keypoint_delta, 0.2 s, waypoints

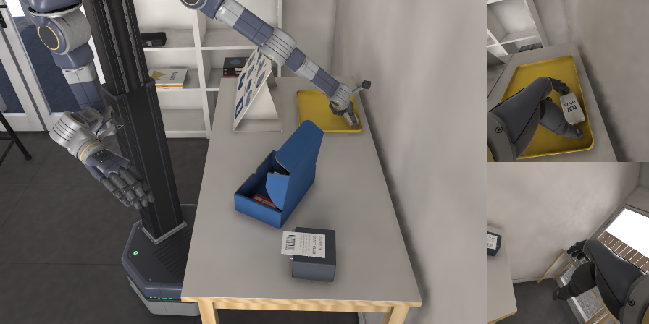R -266 658 656, 43 82 -39, 61 -58 -54, 88, tips 15 -5 125, 21 98 126, 4 98 125, -12 99 122, -28 99 105. L 381 944 1359, 43 90 6, 16 -1 -99, 88, tips 15 5 124, 24 -98 126, 7 -98 125, -10 -41 66, -21 -39 59. Base. Camera 1768, -3 65 76, 100 5 0

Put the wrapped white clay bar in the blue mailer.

R500500500t500500500i500500500m500500500r500500500l500500500 L499500500500501508502501491t500495500i500504500m500505500r500500499l500500500 B500500500
